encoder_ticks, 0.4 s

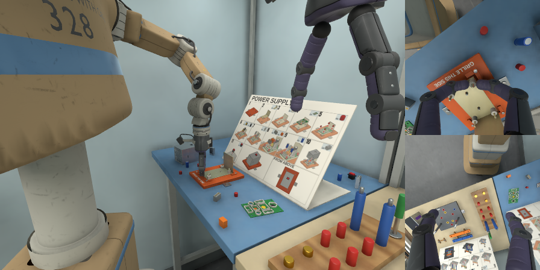R joints 124 7 -116 93 -67 33 85, 393 -114 309, 0 0 -100, 0 100 0, 126, tips 0 -74 146, 0 74 147. L joints 76 53 -121 111 -52 -22 46, 269 350 13, 0 0 -100, 12 99 0, 11, tips 0 14 129, 0 -13 130. Torso joints 637. Base. Camera 238 -349 350, 5 96 -27, 100 -6 -3
3462,2122,731,3101,1284,2421,3015,126,0,-74,146,0,74,147,2916,2651,667,3306,1459,1797,2568,11,0,14,129,0,-13,130,637,0,0,2048

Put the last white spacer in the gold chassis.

3462,2122,731,3102,1284,2421,3015,126,0,-74,146,0,74,147,2925,2658,669,3317,1449,1799,2573,16,0,18,130,0,-14,130,637,0,0,2048
